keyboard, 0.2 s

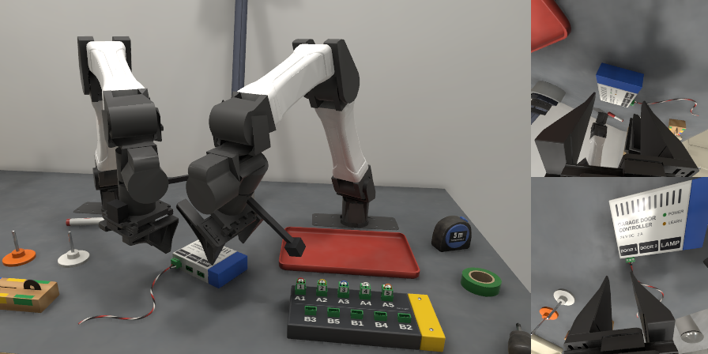R -193 361 664, -7 100 6, 81 9 -58, 35. L -66 354 633, -38 81 45, -64 12 -76, 75. Camera 1261, 0 33 94, 100 0 0

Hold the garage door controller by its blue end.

R> f1
